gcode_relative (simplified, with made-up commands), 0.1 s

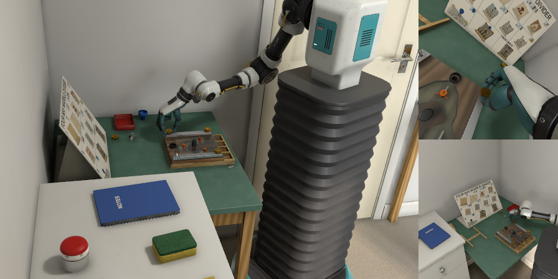R 408 -417 65, 0 0 -100, 92 -39 0, 21, tips 15 27 125, 24 63 126, 6 64 126, -10 42 59, -22 40 54. Base. Camera 1337 1000 978, -55 -68 -49, -80 60 6

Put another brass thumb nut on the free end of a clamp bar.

G91 G1 X-0.4 Y0.1 Z0.0 A-0.1 B-0.1 C-11.7 S6.1
